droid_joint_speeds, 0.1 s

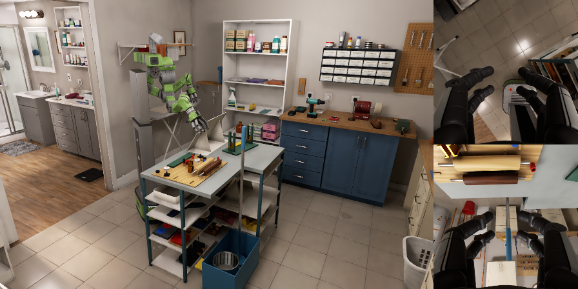R joints 94 -10 69 57 53 -99 -92, 136 -757 274, 35 -55 -76, 84 54 0, 38, tips 19 -27 147, 18 27 147, -18 27 146, -18 -28 147. L joints 1 -32 85 71 126 140 -144, 481 203 267, 26 0 -96, 0 -100 0, 38, tips 18 27 147, 18 -27 147, -18 -28 147, -18 27 147. Torso joints 817. Base. Camera -688 -2512 896, 44 83 -35, 88 -47 1

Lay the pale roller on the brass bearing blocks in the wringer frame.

[0.05, 0.08, -0.05, -0.08, 0.04, 0.01, -0.05, 0.70, 0.000, 0.000, 0.000, 0.000, 0.000, 0.000, 0.000, 0.000, 0.000, 0.000, 0.000, 0.000, -0.06, -0.12, 0.06, 0.10, -0.05, 0.03, 0.02, 0.70, 0.000, 0.000, 0.000, 0.000, 0.000, 0.000, 0.000, 0.000, 0.000, 0.000, 0.000, 0.000, 0.000, -0.051, -0.125, 0.01]
